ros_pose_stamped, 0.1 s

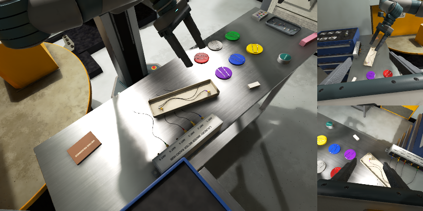R 604 -91 172, 57 16 -81, 27 -96 0, 90. L 646 163 292, -6 -92 -38, -100 4 5, 128. Camera 901 -471 600, -46 30 -84, 67 74 -10
right_pose: {position: {x: 0.6036, y: -0.0910, z: 0.1725}, orientation: {x: -0.941, y: -0.131, z: -0.308, w: 0.042}}
right_gripper: {position: 0.0896}
left_pose: {position: {x: 0.6458, y: 0.1635, z: 0.2923}, orientation: {x: 0.585, y: -0.591, z: 0.371, w: 0.414}}
left_gripper: {position: 0.1280}

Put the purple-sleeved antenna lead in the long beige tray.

right_pose: {position: {x: 0.6033, y: -0.0913, z: 0.1740}, orientation: {x: -0.942, y: -0.131, z: -0.307, w: 0.042}}
left_pose: {position: {x: 0.6460, y: 0.1636, z: 0.2922}, orientation: {x: 0.585, y: -0.591, z: 0.371, w: 0.413}}
